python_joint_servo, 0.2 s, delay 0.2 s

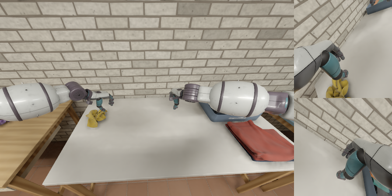R joints 102 54 -100 112 34 -57 75, 762 -194 1003, 21 0 -98, 98 7 21, 68, tips 21 14 153, 30 102 155, 6 102 155. L joints 100 64 -97 102 75 -35 10, 746 292 977, 9 -4 -99, -83 54 -10, 47, tips 22 -26 152, 29 -92 154, 6 -95 154. Torso joints 516. Base. Head 0 38. Camera 176 0 1501, 79 0 -62, 0 -100 0
right.servo_j([1.788, 0.938, -1.738, 1.952, 0.586, -0.991, 1.304])
right.gripper.move(0.068)
right.move_thumb(0.021, 0.014, 0.153)
right.move_index(0.030, 0.102, 0.155)
right.move_middle(0.006, 0.102, 0.155)
left.servo_j([1.741, 1.114, -1.686, 1.778, 1.315, -0.608, 0.182])
left.gripper.move(0.047)
left.move_thumb(0.022, -0.026, 0.152)
left.move_index(0.029, -0.092, 0.154)
left.move_middle(0.006, -0.095, 0.154)
torso.move(0.516)
base.move(0.000, 0.000, 0.000)
head.move(-0.001, 0.663)

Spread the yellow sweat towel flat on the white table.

right.gripper.move(0.069)
right.move_thumb(0.022, 0.014, 0.153)
right.move_middle(0.006, 0.103, 0.155)
left.servo_j([1.677, 1.135, -1.634, 1.627, 1.784, -0.673, -0.485])
left.gripper.move(0.045)
left.move_thumb(0.022, -0.029, 0.153)
left.move_index(0.029, -0.090, 0.154)
left.move_middle(0.006, -0.092, 0.154)
